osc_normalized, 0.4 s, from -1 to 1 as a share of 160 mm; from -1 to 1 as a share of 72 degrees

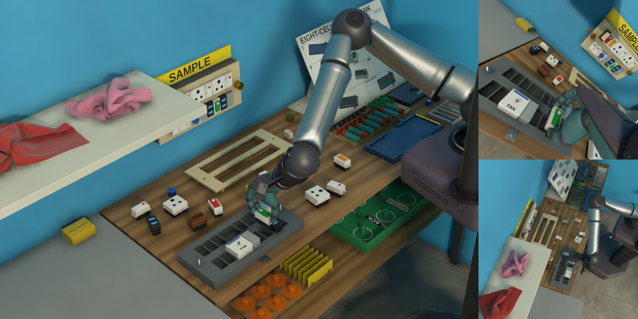R 293 459 89, 0 0 -100, 97 23 0, 40, tips 15 19 124, 23 74 125, 6 74 125, -10 43 56, -22 42 51. Base. Camera -805 1108 1148, 72 -39 -57, -50 -86 -5

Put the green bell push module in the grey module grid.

[-0.001, -0.002, -0.122, 0.006, -0.004, -0.007, 0.49, 0.003, 0.079, -0.031, -0.002, -0.051, -0.014, 0.003, -0.039, -0.013, 0.000, 0.000, 0.000, 0.000, 0.000, 0.000, 0.000, 0.000, 0.000]
